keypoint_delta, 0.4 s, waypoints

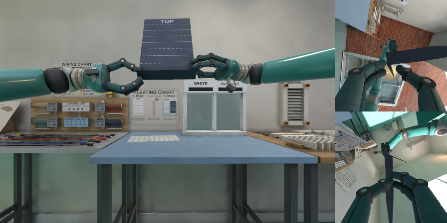R 89 -147 420, -99 -6 -16, 17 -31 -94, 0, tips 0 -3 144, 12 9 146, -12 9 146. L -94 -110 395, 99 -9 8, -10 -97 20, 20, tips 0 19 145, 12 -18 147, -12 -18 146. Base. Head 0 0. Camera 981, 0 0 100, 100 0 0

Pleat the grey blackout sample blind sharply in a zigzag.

R500500500500502504501499496t500529478i500475487m500475486 L502476509508554475491544511t500500501i500501500m500500500 B500500500
